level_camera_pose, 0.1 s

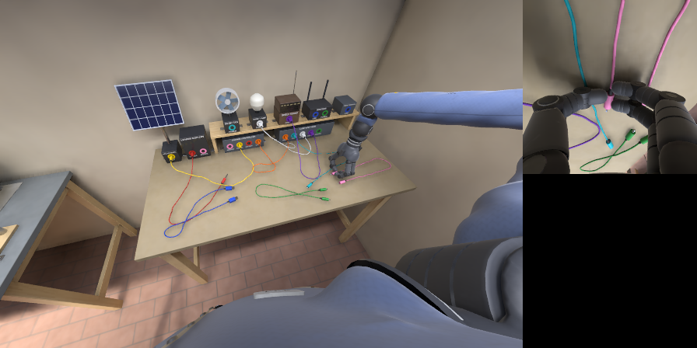R 392 697 605, -14 98 -13, 40 -6 -91, 5, tips 0 -15 158, 15 12 159, -15 13 160. Base. Head -15 49. Camera 1555, 0 76 65, 100 1 0
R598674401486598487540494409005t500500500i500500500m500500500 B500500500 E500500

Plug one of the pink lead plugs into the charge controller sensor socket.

R595669401486598487540494408000t500508496i500496498m500492497
